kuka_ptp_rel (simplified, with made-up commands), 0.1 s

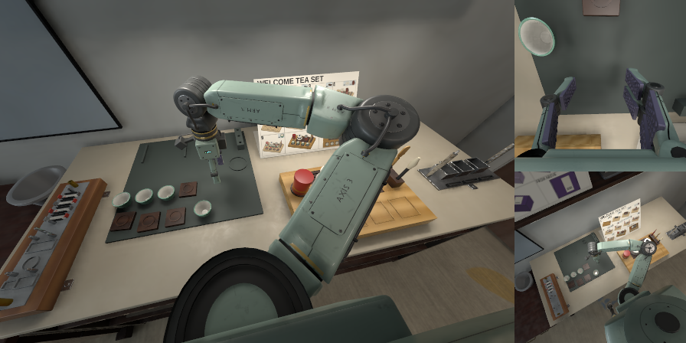R joints 57 108 -79 122 -69 90 -22, 615 47 101, 0 0 -100, 100 -3 0, 68. Torso joints 604. Base. Head -11 50. Camera 232 -15 529, 63 -12 -77, -19 -98 0

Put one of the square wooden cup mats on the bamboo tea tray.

PTP_REL {A1 -3.83, A2 0.26, A3 -1.31, A4 -0.82, A5 -0.40, A6 -0.92, A7 2.66}
